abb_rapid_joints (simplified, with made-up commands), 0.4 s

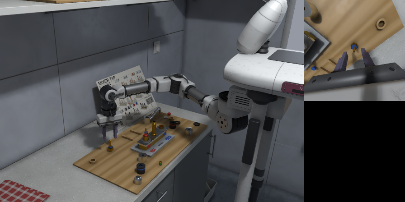R joints 26 98 -90 92 -82 90 -85, 755 187 90, 0 0 -100, 49 87 0, 42. Torso joints 597. Base. Camera -73 1123 801, 50 -78 -39, -84 -55 3
MoveAbsJ [26.3,98.4,-90.0,92.0,-81.7,89.8,-84.9], v10, fine, tool0;
g_MoveTo 41.9;
Set_torso [597.4];
Set_base [0.0,0.0,0.0];

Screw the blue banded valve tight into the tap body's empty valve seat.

MoveAbsJ [26.4,95.4,-93.2,92.6,-84.8,86.7,-84.2], v150, fine, tool0;
